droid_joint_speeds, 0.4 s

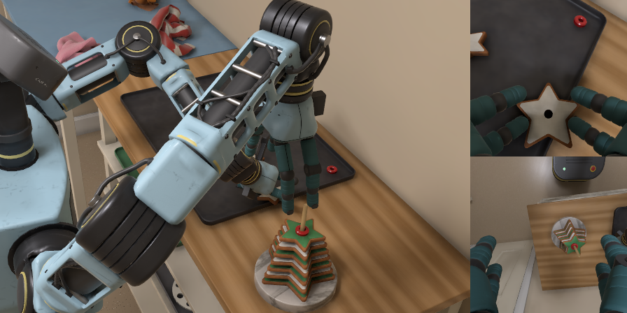R joints -17 145 50 75 140 -115 -60, 398 -259 370, 0 0 -100, 0 100 0, 112, tips 19 -66 131, 19 66 131, -19 66 131, -19 -66 131. L joints 112 12 -120 97 -114 76 39, 572 68 27, 63 27 -73, 56 -81 19, 41, tips 19 28 113, 19 -29 113, -19 -29 113, -19 29 113. Torso joints 552. Base. Camera 73 -852 912, 31 73 -61, 93 -37 4

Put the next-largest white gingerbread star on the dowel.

[0.00, 0.00, 0.00, 0.00, 0.00, 0.00, 0.00, 0.00, 0.000, 0.000, 0.000, 0.000, 0.000, 0.000, 0.000, 0.000, 0.000, 0.000, 0.000, 0.000, 0.00, 0.00, 0.00, 0.00, 0.00, 0.00, 0.00, 0.79, 0.000, -0.022, -0.010, 0.000, 0.021, -0.011, 0.000, 0.000, 0.000, 0.000, 0.000, 0.000, 0.000, 0.000, 0.000, 0.000]
